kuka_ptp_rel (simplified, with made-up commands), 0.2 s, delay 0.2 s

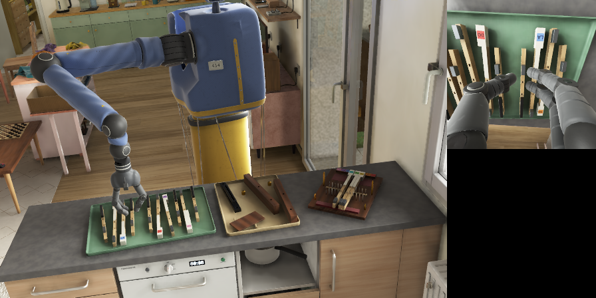R joints 115 72 -135 114 -69 -3 -135, 588 -553 100, 0 -2 -100, -10 -99 2, 19, tips 0 -21 176, 15 20 178, -15 20 178. Torso joints 859. Base. Camera 2219 -524 1131, -87 20 -45, 26 96 -8

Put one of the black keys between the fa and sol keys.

PTP_REL {A1 -2.26, A2 0.11, A3 1.84, A4 -0.47, A5 -0.17, A6 -0.44, A7 -0.43}
GRIP(19.2)
